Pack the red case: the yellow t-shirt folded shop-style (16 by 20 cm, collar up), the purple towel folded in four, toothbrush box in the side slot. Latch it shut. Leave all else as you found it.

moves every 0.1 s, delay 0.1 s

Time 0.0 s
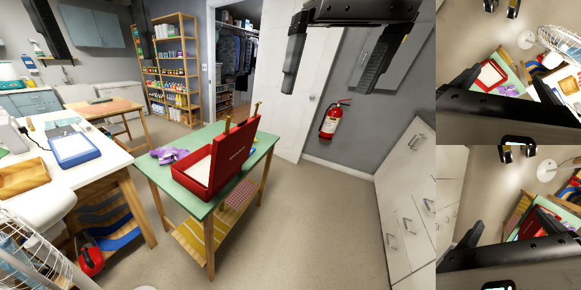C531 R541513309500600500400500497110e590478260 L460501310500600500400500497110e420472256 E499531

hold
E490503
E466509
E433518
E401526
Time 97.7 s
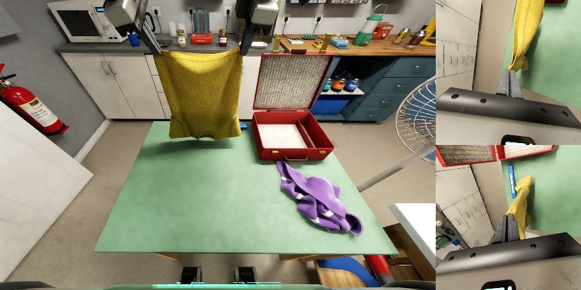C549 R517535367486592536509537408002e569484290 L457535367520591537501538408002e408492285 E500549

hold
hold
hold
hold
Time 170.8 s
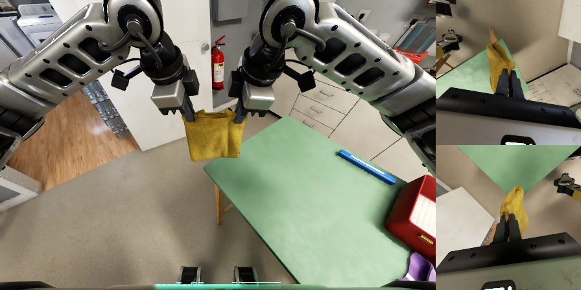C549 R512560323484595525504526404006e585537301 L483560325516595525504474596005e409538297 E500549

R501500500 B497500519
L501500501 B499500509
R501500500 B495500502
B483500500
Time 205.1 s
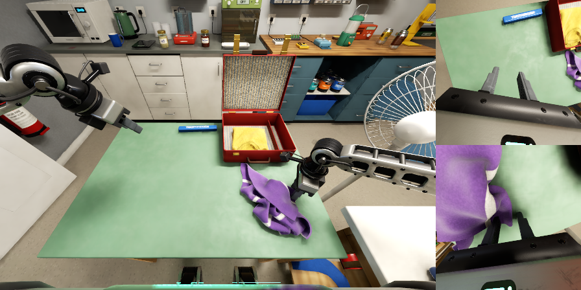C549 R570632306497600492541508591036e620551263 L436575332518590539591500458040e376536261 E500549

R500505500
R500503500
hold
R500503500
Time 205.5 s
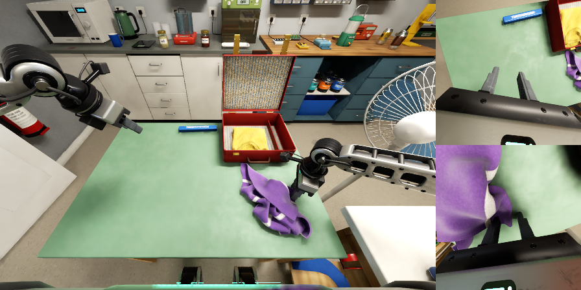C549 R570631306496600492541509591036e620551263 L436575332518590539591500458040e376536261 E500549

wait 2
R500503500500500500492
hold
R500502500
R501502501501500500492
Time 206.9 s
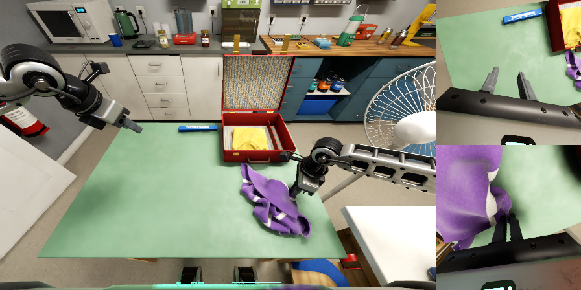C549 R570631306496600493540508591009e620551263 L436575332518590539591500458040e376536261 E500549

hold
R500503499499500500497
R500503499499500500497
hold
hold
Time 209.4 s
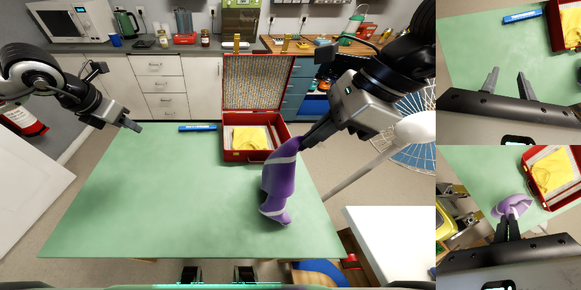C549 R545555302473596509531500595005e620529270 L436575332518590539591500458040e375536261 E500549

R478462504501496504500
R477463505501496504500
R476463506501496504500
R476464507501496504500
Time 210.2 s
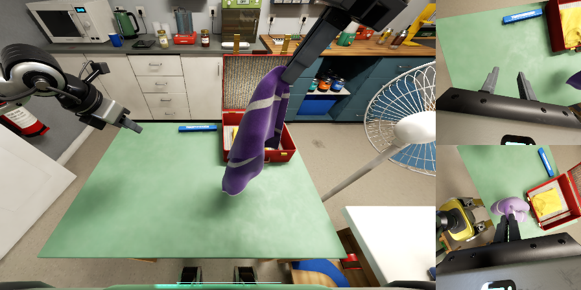C549 R523523308462592507520500598005e601515290 L436575332518590539591500458040e375536261 E500549

R471471507501496505500
R469472507501496506500
R467474508502496507500
R465475508502496508500
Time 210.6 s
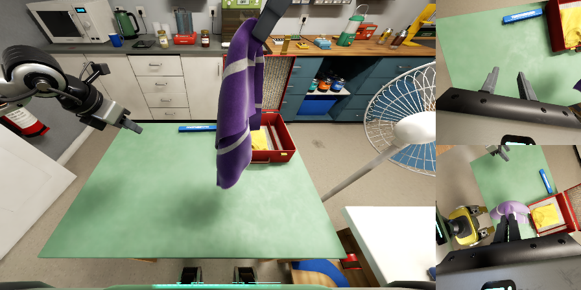C549 R509511311454588506514500599005e589508295 L436575332518590539591500458040e375536261 E500549

R466478507501496508500
R469481506501497508500
R476486505501498506500
R483490504501498504500
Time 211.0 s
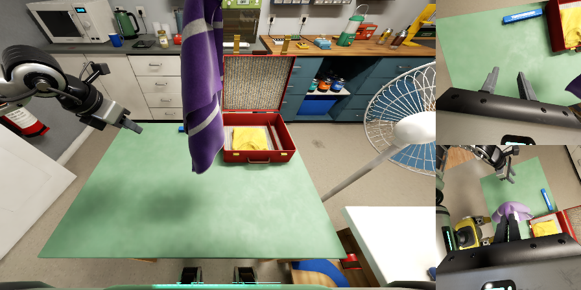C549 R497503313445584505510500599005e581505298 L436575332518590539591500458040e375536261 E500549

R491495502
hold
hold
hold
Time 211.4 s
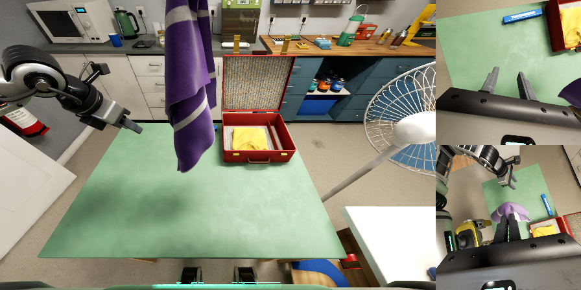C549 R494501314443582505509500600005e577504299 L436575332518590539591500458040e375536261 E500549

hold
hold
hold
hold
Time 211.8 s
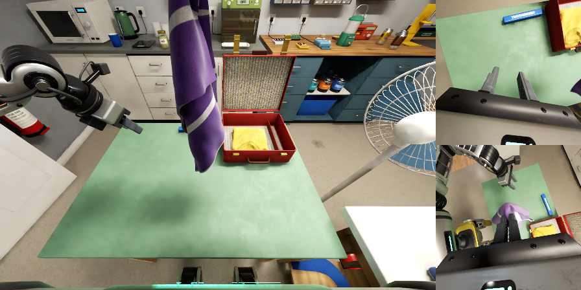C549 R494501314443582505509500600005e577504299 L436575332518590539591500458040e375536261 E500549

hold
hold
hold
hold
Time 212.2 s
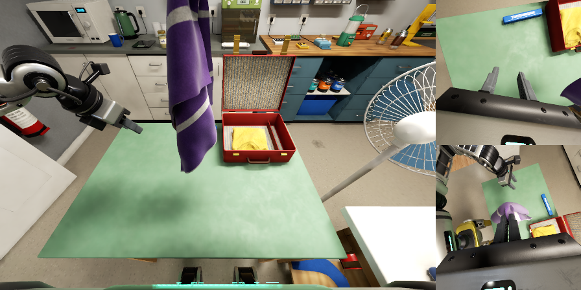C549 R494501314443582505509500600005e577504299 L436575332518590539591500458040e375536261 E500549

hold
hold
hold
hold
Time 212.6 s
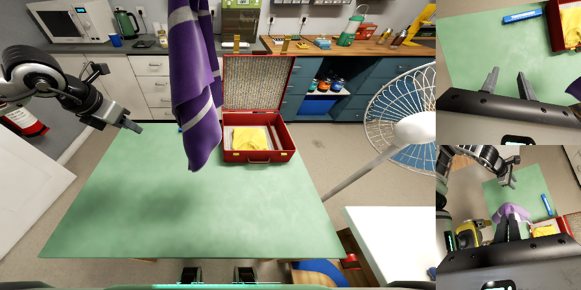C549 R494501314443582505509500600005e578504299 L436575332518590539591500458040e375536261 E500549

hold
hold
hold
hold
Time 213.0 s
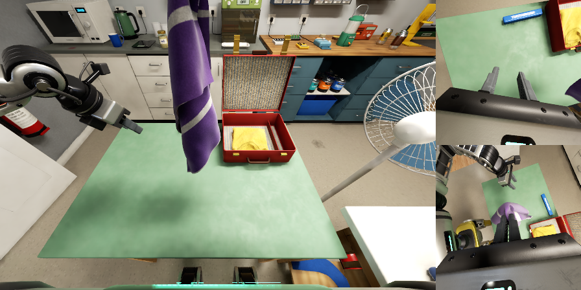C549 R494501314443582505509500600005e578504299 L436575332518590539591500458040e375536261 E500549

hold
hold
hold
hold
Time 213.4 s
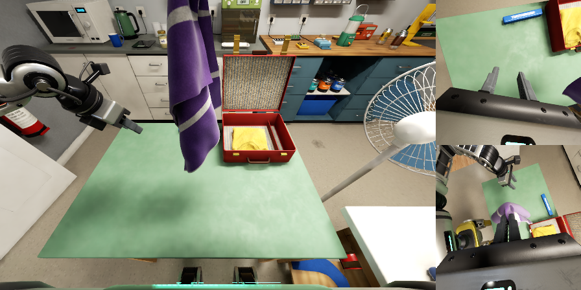C549 R494501314443582505509500600005e578504299 L436575332518590539591500458040e375536261 E500549

hold
hold
hold
hold
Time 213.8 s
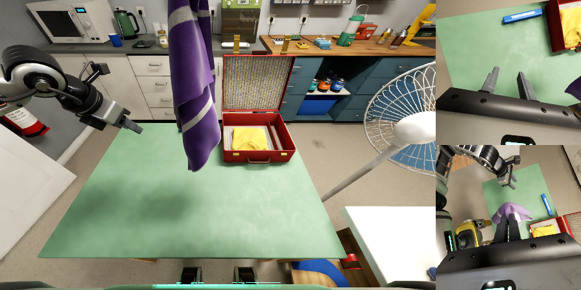C549 R494501314443582505509500600005e577504299 L436575332518590539591500458040e375536261 E500549

hold
hold
hold
hold
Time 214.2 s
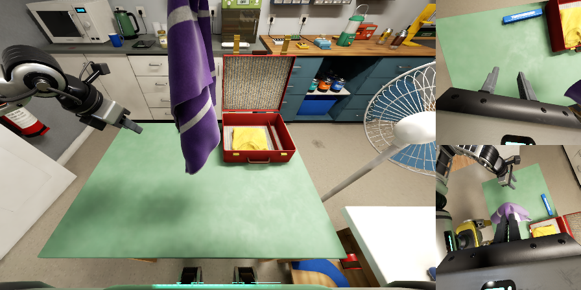C549 R494501314443582505509500600005e577504299 L436575332518590539591500458040e375536261 E500549

hold
hold
hold
hold
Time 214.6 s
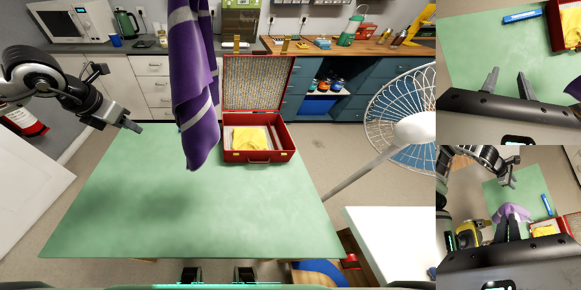C549 R494501314443582505509500600005e577504299 L436575332518590539591500458040e375536261 E500549

hold
hold
hold
hold
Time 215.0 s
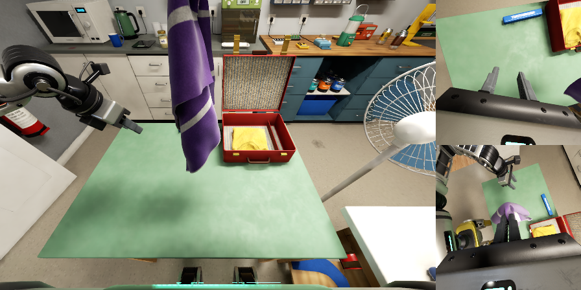C549 R494501314443582505509500600005e577504299 L436575332518590539591500458040e375536261 E500549

hold
hold
hold
hold
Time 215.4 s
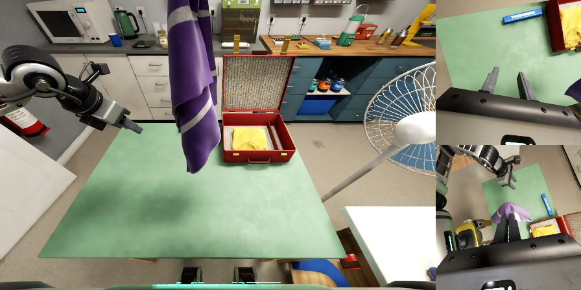C549 R494501314443582505509500600005e577504299 L436575332518590539591500458040e375536261 E500549

hold
hold
hold
hold
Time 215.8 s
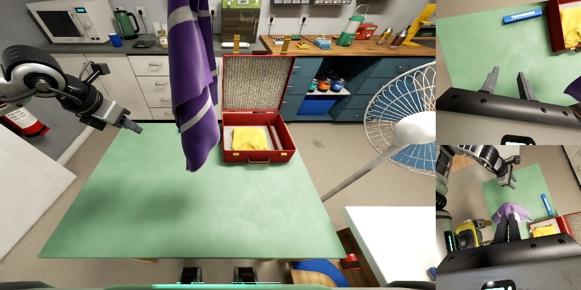C549 R494501314443582505509500600005e578504299 L436575332518590539591500458040e375536261 E500549

hold
hold
hold
hold
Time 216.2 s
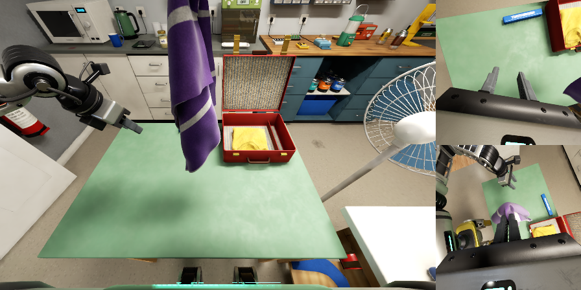C549 R494501314443582505509500600005e577504299 L436575332518590539591500458040e375536261 E500549

hold
hold
hold
hold
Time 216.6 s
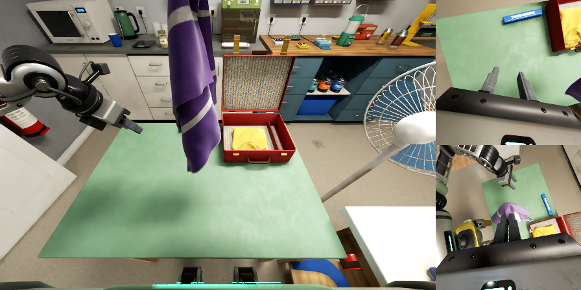C549 R494501314443582505509500600005e577504299 L436575332518590539591500458040e375536261 E500549

hold
hold
hold
hold
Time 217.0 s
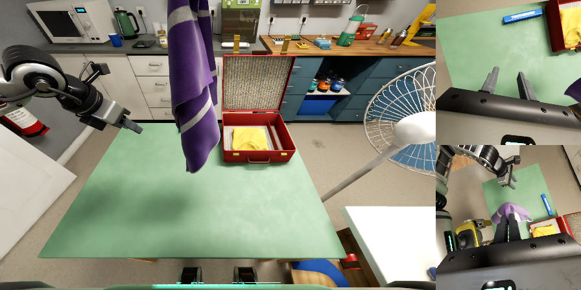C549 R494501314443582505509500600005e578504299 L436575332518590539591500458040e375536261 E500549

hold
hold
hold
hold
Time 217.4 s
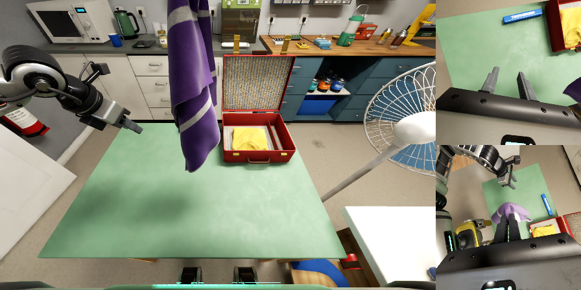C549 R494501314443582505509500600005e577504299 L436575332518590539591500458040e375536261 E500549

hold
hold
hold
hold
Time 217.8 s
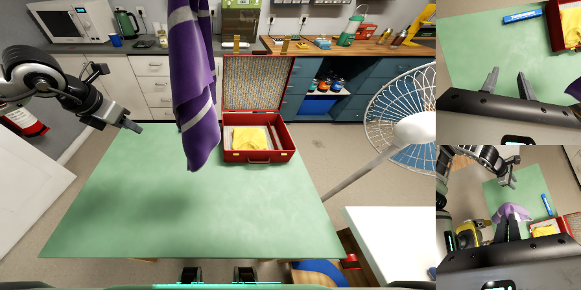C549 R494501314443582505509500600005e577504299 L436575332518590539591500458040e375536261 E500549

hold
hold
hold
hold
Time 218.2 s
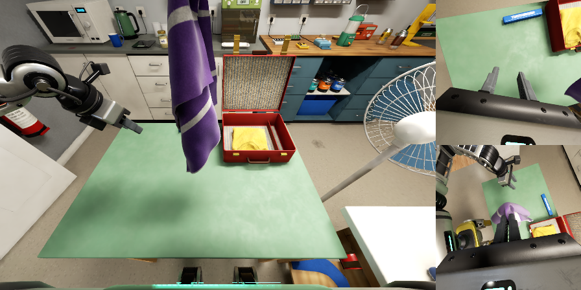C549 R494501314443582505509500600005e578504299 L436575332518590539591500458040e375536261 E500549

hold
hold
hold
hold
hold
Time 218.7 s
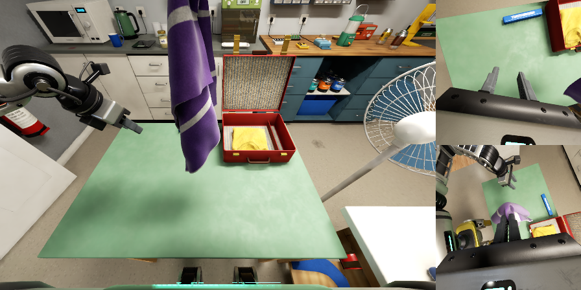C549 R494501314443582505509500600005e577504299 L436575332518590539591500458040e375536261 E500549

hold
hold
hold
hold
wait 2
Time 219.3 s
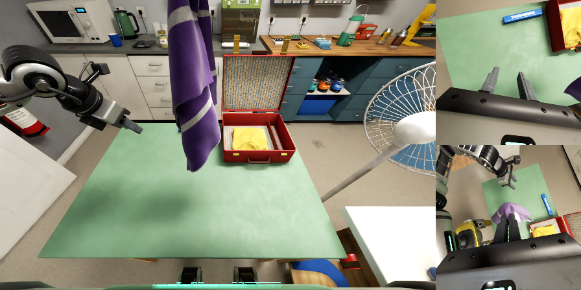C549 R494501314443582505509500600005e578504299 L436575332518590539591500458040e375536261 E500549

hold
hold
hold
hold
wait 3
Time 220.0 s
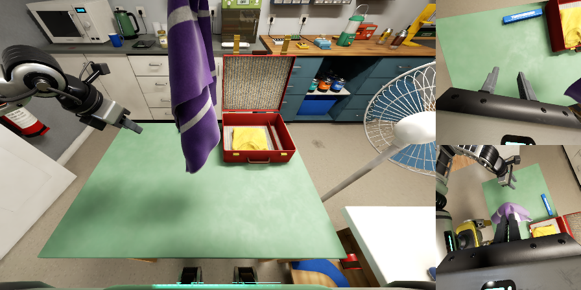C549 R494501314443582505509500600005e577504299 L436575332518590539591500458040e375536261 E500549

hold
hold
hold
hold
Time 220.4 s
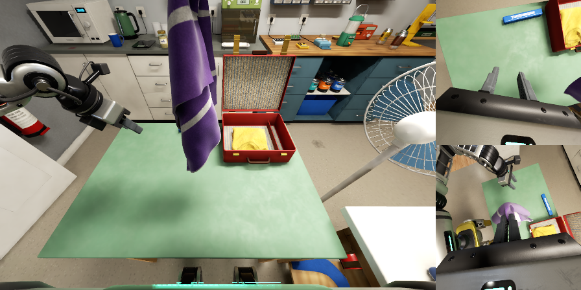C549 R494501314443582505509500600005e578504299 L436575332518590539591500458040e375536261 E500549

L500498500501502498500
L501496500502504496500
L502494500504505494500
L502492500505507492500
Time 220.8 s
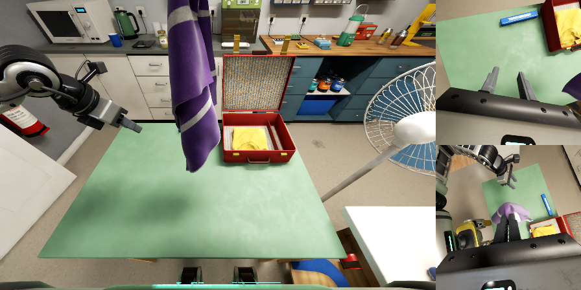C549 R494501314443582505509500600005e578504299 L437574332525588541588497453040e374536258 E500549

L503491499505509491500
L503490500506510490500
L503489500506510490500
L502489499506510490500
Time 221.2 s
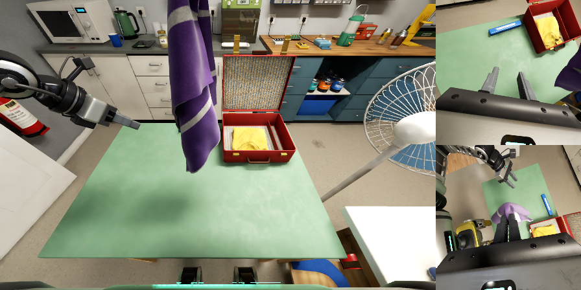C549 R494501314443582505509500600005e578504299 L438569332543580543580489440040e372534251 E500549

L502488499506510490500
L503488499506510490500
L503488499506510490500
L502489499506510490500
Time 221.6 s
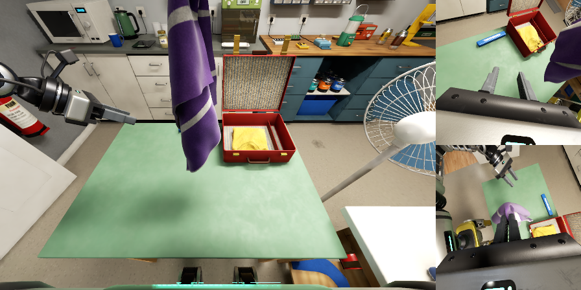C549 R494501314443582505509500600005e578504299 L439564331561568542567484428040e371533245 E500549

L502489499507510489500
L502488499507510489500
L502488498506510490500
L503488498506510490500
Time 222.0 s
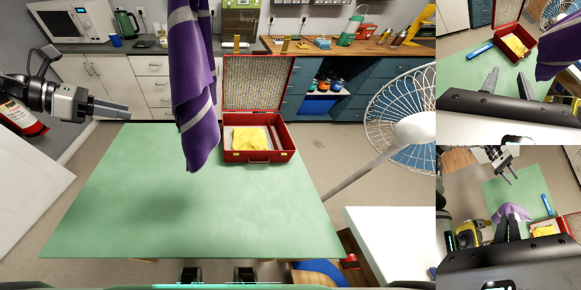C549 R494501314443582505509500600005e578504299 L440560331575554538555482418040e371533244 E500549

L502488498506510490500
L502488498506510490500
L502488498507510490500
L501488498507510490500
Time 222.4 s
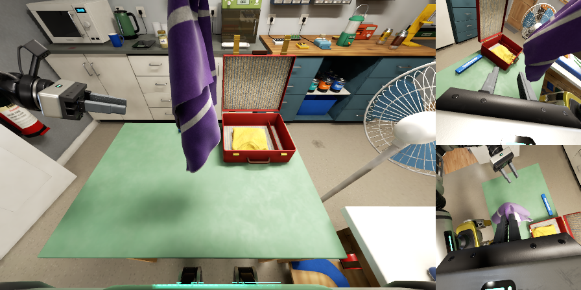C549 R494501314443582505509500600005e578504299 L441554330588537529537484408040e371534245 E500549

L501488498506510490500
L501488497506510490500
L501488497506510490500
L501488497506510490500
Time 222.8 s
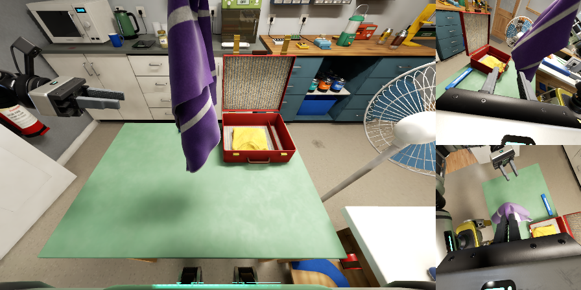C549 R494501314443582505509500600005e578504299 L441549329596522519522488403040e371537248 E500549

L500488497506510490500
L500488497506510490500
L500489497506509490500e504505512
L500490498505508491500
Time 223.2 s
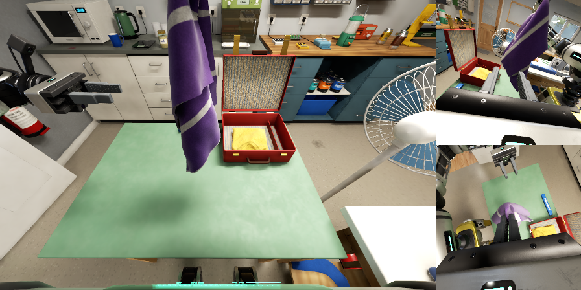C549 R494501314443582505509500600005e578504299 L441543328600506505506495400040e373540253 E500549

L500492498504507494500
L500495498503505496500
hold
L500500500500500499500
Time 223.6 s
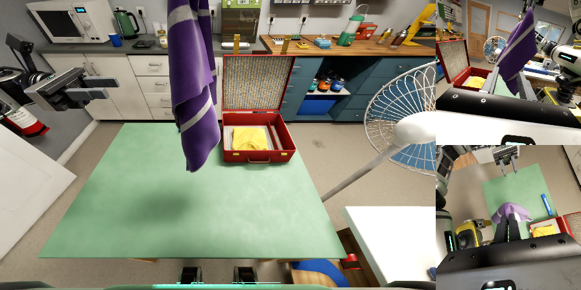C549 R494501314443582505509500600005e577504299 L441540327600497497497500400040e375542257 E500549

hold
hold
hold
L502507499500503501505
L504515499500505502500
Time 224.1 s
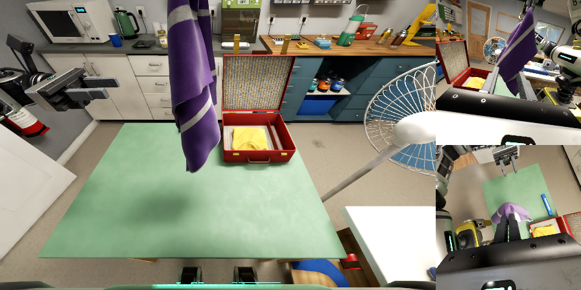C549 R494501314443582505509500600005e577504299 L441541327600497496496500400040e375543258 E500549

R500500501 L507524499500508502500
L509530498501510503500
L512534497501512504500
L513536497501513504500
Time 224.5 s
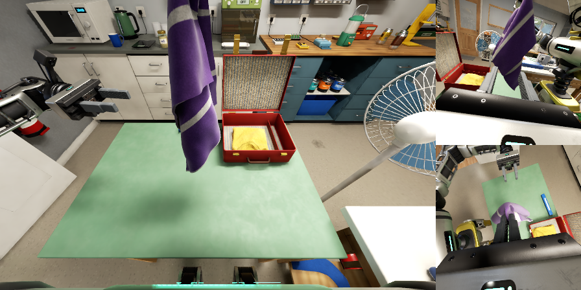C549 R494501314443582505509500600005e577504299 L444550326599500485485501401045e378546263 E500549

R500500500500499501500 L515535497501513504500
L516532496501513504500
L516530495501513504500
L517528494502513504500e519507521
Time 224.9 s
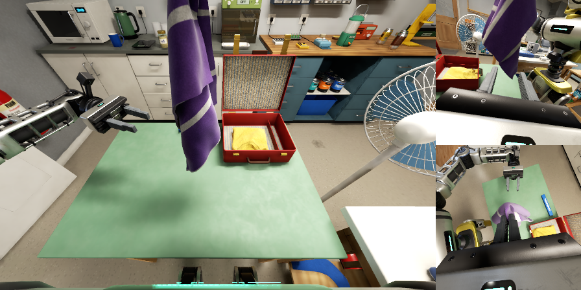C549 R494501314443582505508500600005e578504299 L450565324594506466466500406045e386553273 E500549

L519527491502514505500
L520525488502513505500
L519522487502512504500
L517518487502511503500
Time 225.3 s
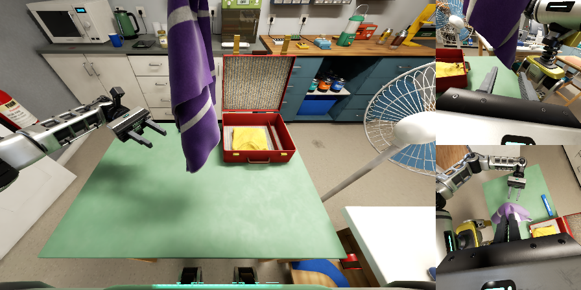C549 R494501314443582505508500600005e578504299 L459579320583513446445500416045e395557282 E500549

L514513489502509502500
L510509492501506502500
L505505496
L502501499
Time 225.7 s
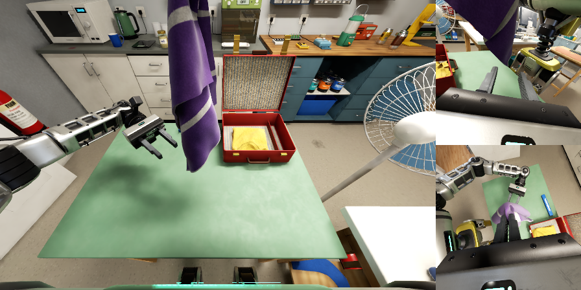C549 R494501314443582505508500600005e578504299 L465584316575517437436500423045e399559284 E500549

L500500500501500500500
hold
L500500500500500500500
hold
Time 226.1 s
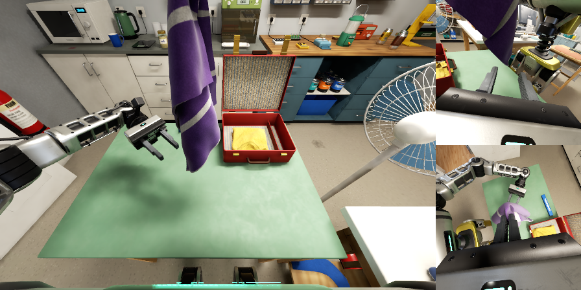C549 R494501314443582505508500600005e578504299 L465584316575518437436500423045e399559284 E500549

hold
L501502500498500498503
L501505500496501496500
L502508499495502494500
L504509498493502492500
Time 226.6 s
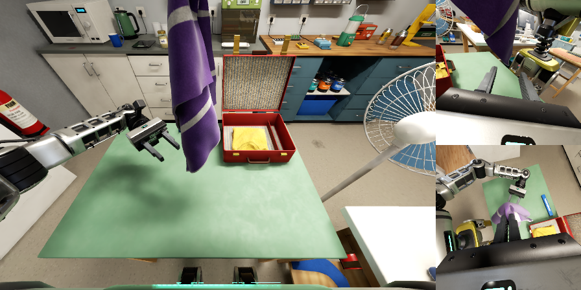C549 R494501314443582505508500600005e578504299 L466586315575510435435500424048e402562285 E500549

L506508498491502491500
L508507497491502490500
L509505496491502489500
L509502496491502490500e516509505
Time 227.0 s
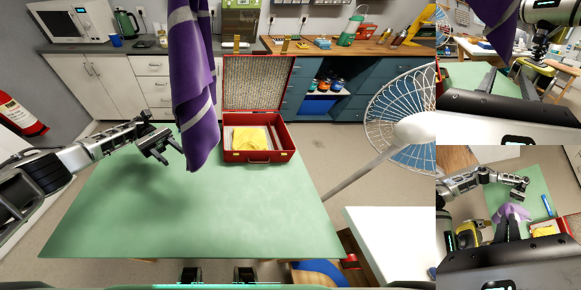C549 R494501314443582505508500600005e578504299 L469589314573489433432500426048e410568287 E500549

L510500494493502493500e509504504
L512498492496501496500
L514497488
L516496485
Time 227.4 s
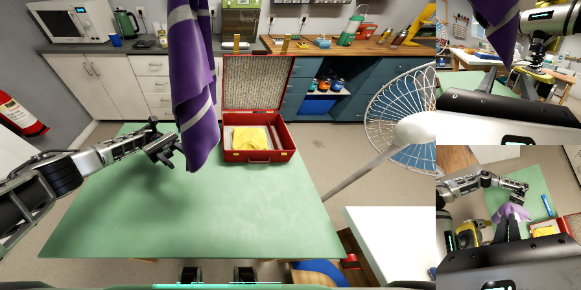C549 R494501314443582505508500600005e578504299 L473588311571479432431500428048e412570287 E500549

L516496483500500500500
L515495484
L512495487
L509495490
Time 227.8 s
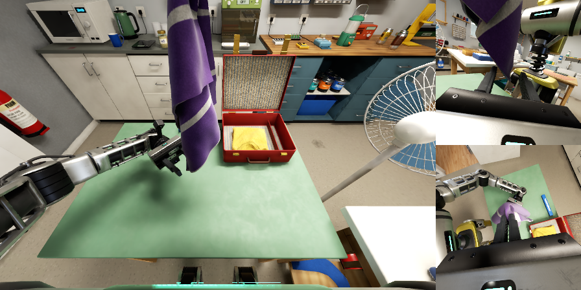C549 R494501314443582505508500600005e578504299 L481586304571479432431500428048e407571283 E500549

L505497495
hold
hold
L500499500
L500498500
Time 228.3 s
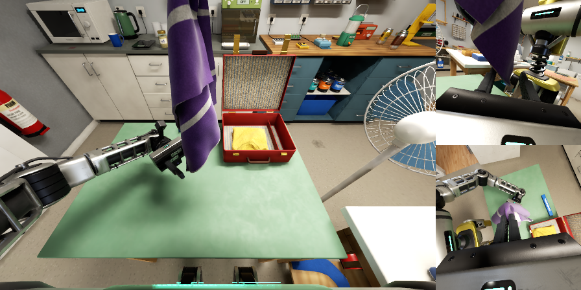C549 R494501314443582505508500600005e578504299 L482585302571479432431500428048e407571283 E500549

hold
hold
hold
L499500500500501499492
hold
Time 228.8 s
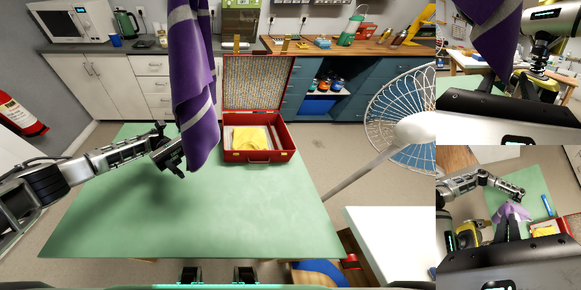C549 R494501314443582505508500600005e578504299 L482585302571479432431500428047e407571283 E500549

L500500500500500500492
hold
L500500500500500500492
hold
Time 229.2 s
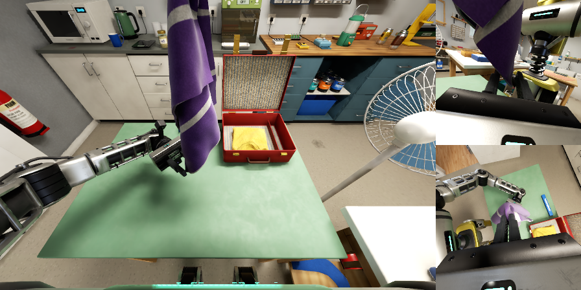C549 R494501314443582505508500600005e578504299 L482585302570479432430500428023e407571283 E500549

L500500500500500500492
hold
L500500500500500500493
hold
